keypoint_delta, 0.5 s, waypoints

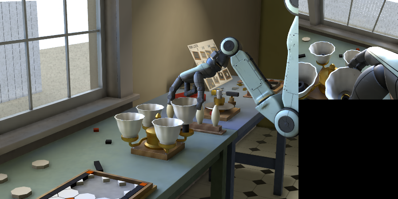R 131 399 1609, -23 92 -33, -84 -1 55, 91, tips 19 1 149, 30 114 150, 8 108 150, -13 51 67. Base. Camera 1377, 0 23 97, 100 0 0

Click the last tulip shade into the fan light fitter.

R501510503487499505512500489t503550495i499468500m500475496r500500500 B500500500
